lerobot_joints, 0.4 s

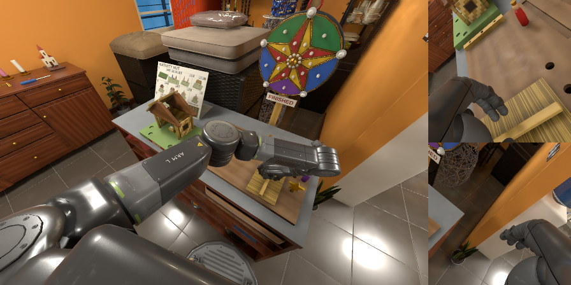R joints 7 118 24 108 -75 77 -143, 382 -398 461, 0 0 -100, 98 -17 0, 96, tips 15 -12 123, 21 106 124, 4 106 125, -13 107 122, -28 104 102. L joints 80 -17 -100 58 67 -112 152, 439 -86 78, 0 -1 -100, -24 -97 1, 30, tips 15 -24 124, 24 -69 125, 6 -69 126, -10 -41 66, -21 -39 59. Torso joints 336. Base. Head 20 46. Camera 74 24 608, 64 24 -73, 34 -94 -1
{"right_j1.pos": 7.1, "right_j2.pos": 117.7, "right_j3.pos": 23.7, "right_j4.pos": 107.5, "right_j5.pos": -75.3, "right_j6.pos": 77.1, "right_j7.pos": -143.2, "right_grip.pos": 100, "right_thumb_x.pos": 15.0, "right_thumb_y.pos": -12.0, "right_thumb_z.pos": 123.1, "right_index_x.pos": 21.1, "right_index_y.pos": 105.6, "right_index_z.pos": 124.2, "right_middle_x.pos": 3.9, "right_middle_y.pos": 106.3, "right_middle_z.pos": 125.3, "right_ring_x.pos": -12.5, "right_ring_y.pos": 106.7, "right_ring_z.pos": 121.6, "right_little_x.pos": -28.2, "right_little_y.pos": 104.4, "right_little_z.pos": 102.2, "left_j1.pos": 79.7, "left_j2.pos": -17.5, "left_j3.pos": -99.7, "left_j4.pos": 58.5, "left_j5.pos": 67.3, "left_j6.pos": -111.8, "left_j7.pos": 151.8, "left_grip.pos": 31, "left_thumb_x.pos": 15.1, "left_thumb_y.pos": -24.3, "left_thumb_z.pos": 124.0, "left_index_x.pos": 23.7, "left_index_y.pos": -69.1, "left_index_z.pos": 125.1, "left_middle_x.pos": 6.1, "left_middle_y.pos": -69.4, "left_middle_z.pos": 125.5, "left_ring_x.pos": -9.9, "left_ring_y.pos": -40.7, "left_ring_z.pos": 66.3, "left_little_x.pos": -21.1, "left_little_y.pos": -39.2, "left_little_z.pos": 59.4, "t1.pos": 335.7, "forward.pos": 0.0, "left.pos": 0.0, "turn_left.pos": 0.0, "pan.pos": 20.0, "tilt.pos": 46.1}

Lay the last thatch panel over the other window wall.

{"right_j1.pos": 7.1, "right_j2.pos": 117.7, "right_j3.pos": 23.7, "right_j4.pos": 107.5, "right_j5.pos": -75.3, "right_j6.pos": 77.1, "right_j7.pos": -143.2, "right_grip.pos": 100, "right_thumb_x.pos": 14.9, "right_thumb_y.pos": -12.0, "right_thumb_z.pos": 123.1, "right_index_x.pos": 21.1, "right_index_y.pos": 105.6, "right_index_z.pos": 124.2, "right_middle_x.pos": 3.9, "right_middle_y.pos": 106.3, "right_middle_z.pos": 125.3, "right_ring_x.pos": -12.6, "right_ring_y.pos": 106.7, "right_ring_z.pos": 121.6, "right_little_x.pos": -28.2, "right_little_y.pos": 104.3, "right_little_z.pos": 102.2, "left_j1.pos": 75.4, "left_j2.pos": -18.1, "left_j3.pos": -98.8, "left_j4.pos": 56.2, "left_j5.pos": 61.8, "left_j6.pos": -111.1, "left_j7.pos": 150.5, "left_grip.pos": 31, "left_thumb_x.pos": 15.0, "left_thumb_y.pos": -24.6, "left_thumb_z.pos": 124.0, "left_index_x.pos": 23.7, "left_index_y.pos": -69.0, "left_index_z.pos": 125.1, "left_middle_x.pos": 6.1, "left_middle_y.pos": -69.5, "left_middle_z.pos": 125.5, "left_ring_x.pos": -9.9, "left_ring_y.pos": -40.7, "left_ring_z.pos": 66.5, "left_little_x.pos": -21.6, "left_little_y.pos": -39.2, "left_little_z.pos": 58.7, "t1.pos": 335.6, "forward.pos": 0.0, "left.pos": 0.0, "turn_left.pos": 0.0, "pan.pos": 19.9, "tilt.pos": 46.0}
